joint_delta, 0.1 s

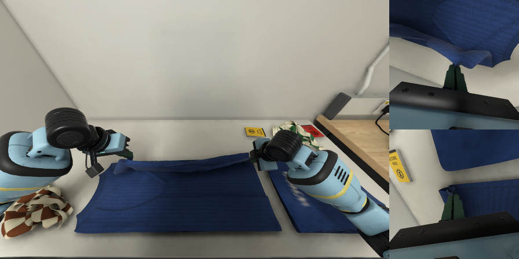R joints 54 42 -37 118 39 -96 -45, 498 -254 907, 41 0 -91, -91 -1 -41, 2. L joints 62 50 -32 127 63 -100 57, 455 242 998, 35 -19 -92, -1 98 -20, 2. Torso joints 458. Base. Head 0 42. Camera 166 0 1381, 74 0 -67, 0 -100 0

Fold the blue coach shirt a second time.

R473513499525476523512498 L445527511540502525518498 B500500500 E499500
